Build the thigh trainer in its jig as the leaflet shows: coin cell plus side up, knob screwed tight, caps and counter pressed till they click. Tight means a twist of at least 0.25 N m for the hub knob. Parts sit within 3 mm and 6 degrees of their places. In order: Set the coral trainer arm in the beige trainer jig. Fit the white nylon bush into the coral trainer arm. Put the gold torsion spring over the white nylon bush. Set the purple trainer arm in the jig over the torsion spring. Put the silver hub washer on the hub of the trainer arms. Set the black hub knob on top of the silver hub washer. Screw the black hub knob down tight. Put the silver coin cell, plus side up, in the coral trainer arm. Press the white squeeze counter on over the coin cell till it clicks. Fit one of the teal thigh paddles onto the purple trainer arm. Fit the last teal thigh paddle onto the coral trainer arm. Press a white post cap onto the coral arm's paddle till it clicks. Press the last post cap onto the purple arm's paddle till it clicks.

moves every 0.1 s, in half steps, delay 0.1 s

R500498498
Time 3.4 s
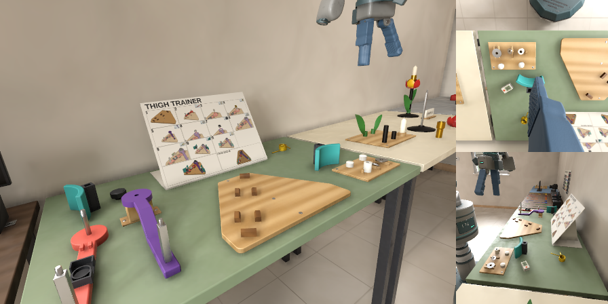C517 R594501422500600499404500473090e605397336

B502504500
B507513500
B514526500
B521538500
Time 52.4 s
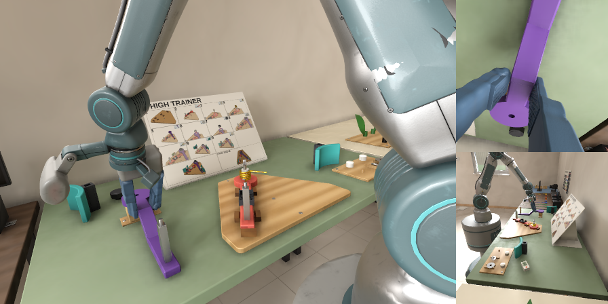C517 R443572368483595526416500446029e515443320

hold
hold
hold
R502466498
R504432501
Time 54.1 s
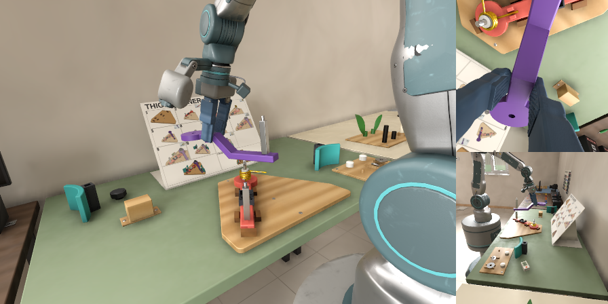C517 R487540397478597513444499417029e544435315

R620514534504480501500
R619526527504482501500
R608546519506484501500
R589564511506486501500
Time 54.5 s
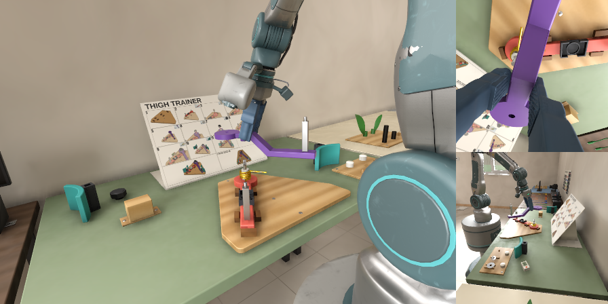C517 R511543404473595512457499410029e548435316

R556566505
R524558501500498498500
R504534499
hold
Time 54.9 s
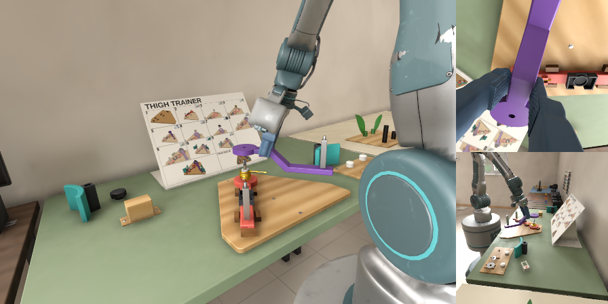C517 R521556406471595512462500408029e550436323

hold
hold
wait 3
R498498498
hold
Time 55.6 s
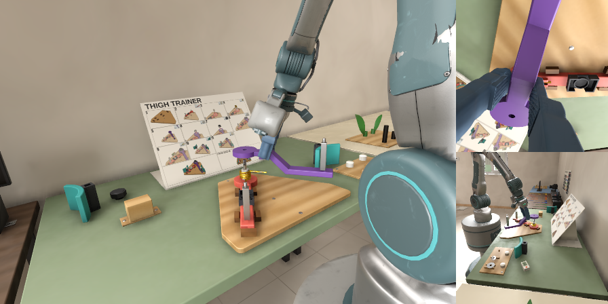C517 R521557406471595512462500408029e549437324

hold
hold
R500502498
R498508500
R498512500498500500500
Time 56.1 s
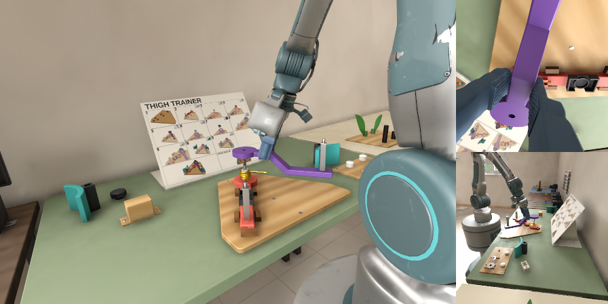C517 R521557406471595512462500408029e549437324

R500512498
R502510498
R500508498
R500506498
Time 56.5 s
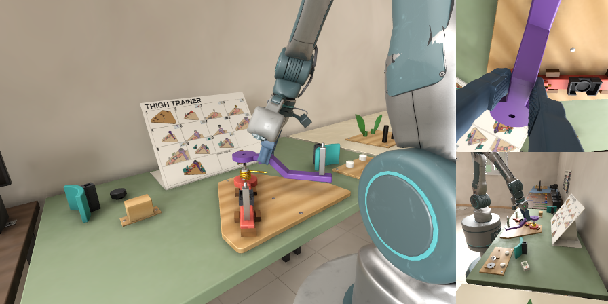C517 R520561406471595511462499408029e549437327

R500506498
hold
hold
hold
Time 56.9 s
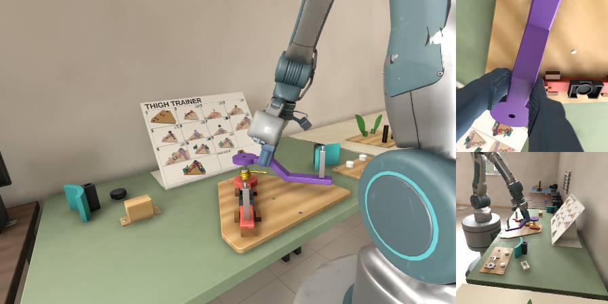C517 R520562406471595511462499408029e549438328

R500504498
R500512498
R500512498
R500506500
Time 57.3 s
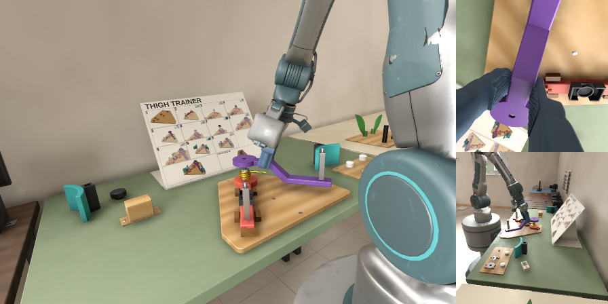C517 R520564406471595511462499408029e549438329

R500502498
R502502498
R503506496
R501512496
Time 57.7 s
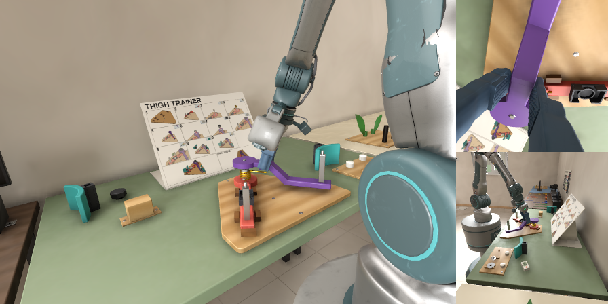C517 R520565406471595512462500408029e549438330

R501518496498500498500
R500520498
R500518498
hold
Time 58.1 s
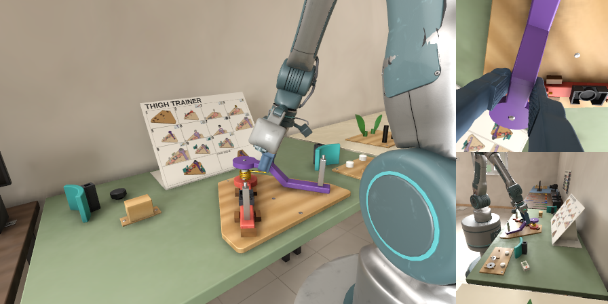C517 R520566406470594513461500408029e549438331

hold
R501502496496500491500
R503488496494502487500
hold
R500496498
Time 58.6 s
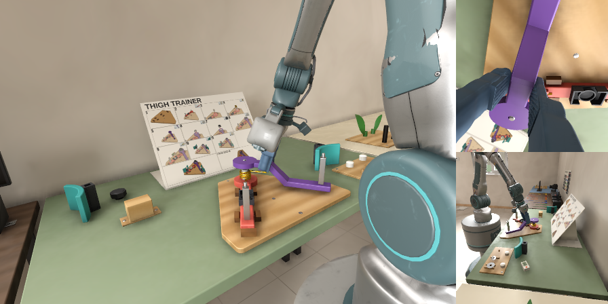C517 R521566406474596511461500408029e548438330

R500500498
hold
R502498500498496498500
R502498500498494498500
